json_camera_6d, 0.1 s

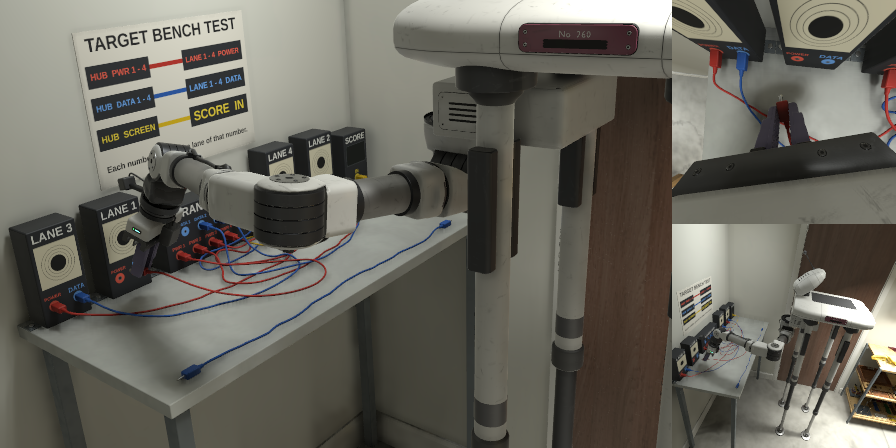R -357 79 1335, -35 81 46, 34 -35 87, 15. Base. Camera 1450, -7 -93 -35
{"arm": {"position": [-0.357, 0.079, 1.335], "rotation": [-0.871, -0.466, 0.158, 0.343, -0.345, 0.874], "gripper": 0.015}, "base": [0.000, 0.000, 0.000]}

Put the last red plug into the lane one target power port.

{"arm": {"position": [-0.373, 0.087, 1.351], "rotation": [-0.808, -0.517, 0.283, 0.493, -0.330, 0.805], "gripper": 0.000}, "base": [0.000, 0.000, 0.000]}
